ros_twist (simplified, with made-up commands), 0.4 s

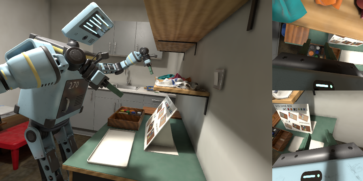R 440 -267 1152, 72 41 -56, 49 -87 -1, 48. L 509 513 1225, 42 0 -91, 0 -100 0, 47. Base. Camera 613 -847 1259, -17 97 -15, 98 18 9

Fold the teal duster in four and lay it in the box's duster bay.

right_twist: {linear: {x: 0.000, y: 0.000, z: 0.000}, angular: {x: 0.00, y: 0.00, z: 0.00}}
right_gripper: {position: 0.048}
left_twist: {linear: {x: 0.143, y: 0.121, z: 0.023}, angular: {x: 0.00, y: -0.32, z: -0.02}}
left_gripper: {position: 0.044}
cmd_vel: {linear: {x: 0.000, y: 0.000}, angular: {z: 0.000}}
